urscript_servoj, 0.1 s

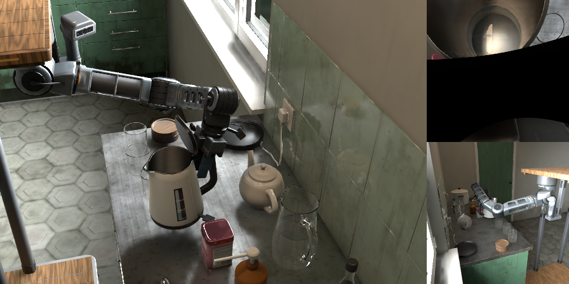R joints 4 74 61 83 -89 -114 80, 732 -390 187, -31 -7 -95, -23 97 1, 28. Torso joints 386. Camera 461 -1525 1114, 22 79 -58, 97 -26 1
servoj([0.0675, 1.2854, 1.0632, 1.4498, -1.5474, -1.9912, 1.3990])
rq_move(178)
set_torso([0.386])

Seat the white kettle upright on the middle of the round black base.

servoj([0.0245, 1.2993, 1.0168, 1.5016, -1.5852, -2.0150, 1.2480])
rq_move(255)
